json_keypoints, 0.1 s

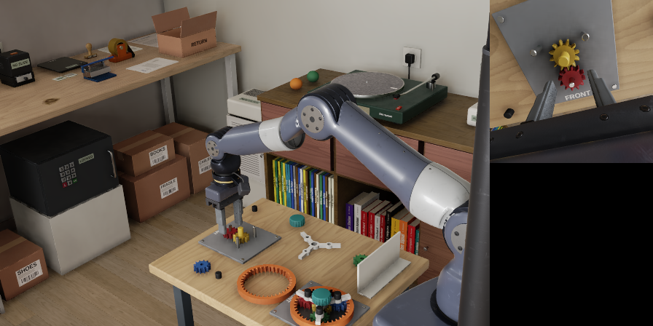R 678 177 840, 0 0 -100, -29 96 0, 48. Base. Camera -570 826 1670, 79 -44 -43, -52 -85 -7
{"arm": {"points": [677.8, 176.2, 959.7, 687.8, 144.3, 839.5, 668.4, 209.0, 839.8]}, "base": [0.0, 0.0, 0.000]}

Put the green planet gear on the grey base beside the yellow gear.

{"arm": {"points": [662.2, 165.6, 986.7, 673.8, 128.4, 866.6, 651.2, 203.8, 866.8]}, "base": [0.0, 0.1, 0.000]}
